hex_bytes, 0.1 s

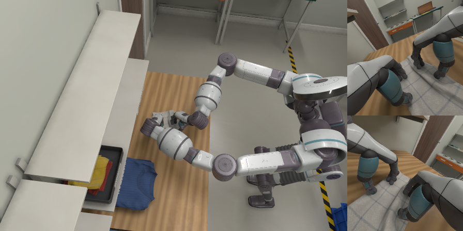R 109 1391 914, -21 98 -3, -42 -6 91, 50, tips 22 23 153, 30 92 154, 5 94 154. L 10 1392 893, 19 98 5, 1 5 -100, 50, tips 22 -23 153, 30 -92 155, 6 -95 155. Base. Camera 2194, 5 81 58, 100 -7 0

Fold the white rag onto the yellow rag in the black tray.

800800800800800800BB98038207FC8007E77FB8007EE7FB800800800800800800AFE8027E88028008157FF800800800800800800
